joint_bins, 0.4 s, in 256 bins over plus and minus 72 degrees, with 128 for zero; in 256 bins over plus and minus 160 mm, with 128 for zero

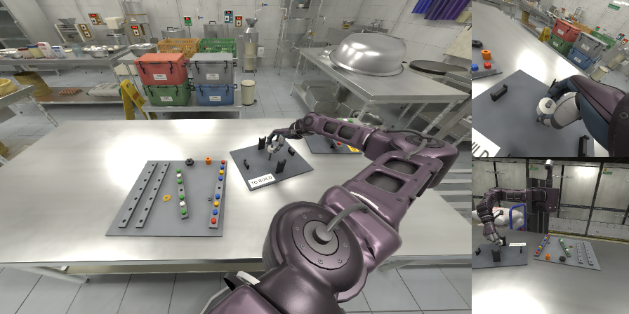R joints 90 116 -104 90 114 -39 -7, 295 -574 86, 16 29 -94, 89 -45 2, 27, tips 13 20 104, 21 60 105, 5 60 105, -9 36 47, -19 35 43. Torso joints 610. Base. Head -52 44. Camera 100 -68 535, 44 -56 -70, -79 -61 0

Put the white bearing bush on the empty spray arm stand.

135 124 109 123 135 138 117 38 128 128 128 128 128 128 128 128 128 128 128 128 128 128 128 128 128 128 128 128 128
